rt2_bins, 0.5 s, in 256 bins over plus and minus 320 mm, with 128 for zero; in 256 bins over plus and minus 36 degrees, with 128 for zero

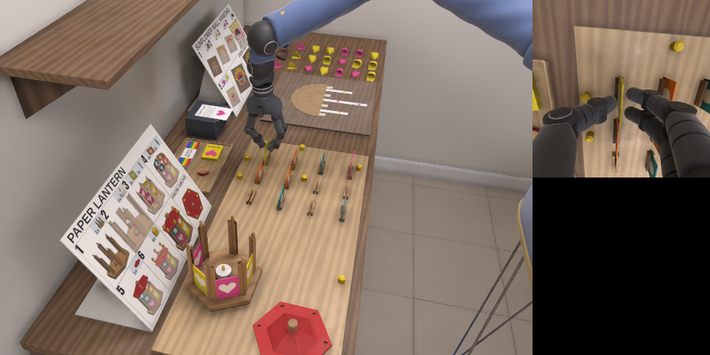R 837 -406 880, -8 0 -100, -100 0 8, 11, tips 0 -18 176, 15 17 178, -15 16 178. Base. Camera 551 764 1742, 18 -75 -64, -97 -25 1

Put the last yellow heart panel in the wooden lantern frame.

0 128 128 128 128 128 128 251 128 130 128 128 125 128 128 127 128 128 128 128
